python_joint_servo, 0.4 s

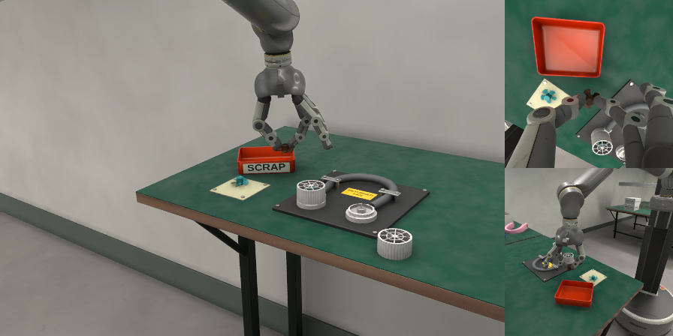R joints 35 71 14 53 -33 64 32, 713 -358 96, 5 -2 -100, 31 -95 4, 12, tips 0 -17 176, 30 97 175, 0 18 177, -30 97 175. Torso joints 869. Camera -487 -722 508, 88 32 -36, 33 -94 -5
arm.servo_j([0.613, 1.231, 0.244, 0.922, -0.579, 1.122, 0.566])
arm.gripper.move(0.012)
arm.move_thumb(0.000, -0.017, 0.176)
arm.move_index(0.030, 0.097, 0.175)
arm.move_middle(0.000, 0.018, 0.177)
arm.move_ring(-0.030, 0.097, 0.175)
torso.move(0.869)

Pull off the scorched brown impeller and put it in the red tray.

arm.servo_j([0.496, 1.301, 0.233, 0.800, -0.580, 1.157, 0.614])
arm.gripper.move(0.000)
arm.move_thumb(0.000, -0.013, 0.174)
arm.move_middle(0.000, 0.012, 0.175)
arm.move_ring(-0.030, 0.096, 0.176)
